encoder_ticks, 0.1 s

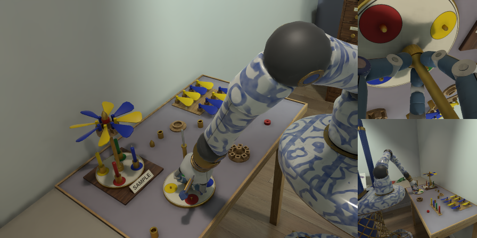R joints -87 55 -36 122 -9 1 85, 398 278 38, 50 -9 -86, 85 -15 50, 11, tips 0 -16 142, 11 6 147, -11 6 146. Torso joints 562. Base. Camera -123 721 761, 62 -52 -59, -69 -71 -10
1060,2677,1633,3439,1946,2054,3016,11,0,-16,142,11,6,147,-11,6,146,562,0,0,2048

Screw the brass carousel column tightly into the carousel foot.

1060,2690,1635,3433,1949,2053,3018,37,0,11,125,-30,-17,101,28,-17,103,562,0,0,2048
